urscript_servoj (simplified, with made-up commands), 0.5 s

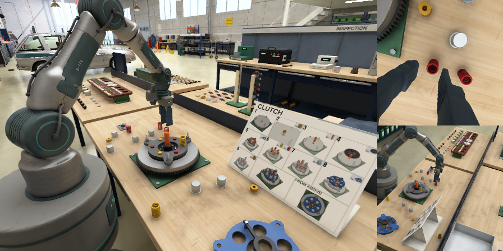R joints -42 35 101 0 44 23, 444 375 71, 0 0 -100, -32 95 0, 40. Torso joints 130. Base. Camera 273 -587 494, 28 86 -42, 95 -31 -1
servoj([-0.7374, 0.6167, 1.7594, -0.0002, 0.7599, 0.4078])
rq_move(141)
set_torso([0.130])
set_base([0.000, 0.000, 0.0000])

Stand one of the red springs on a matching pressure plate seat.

servoj([-0.7327, 0.6891, 1.7756, 0.0003, 0.6715, 0.4031])
set_base([0.000, 0.000, -0.0001])
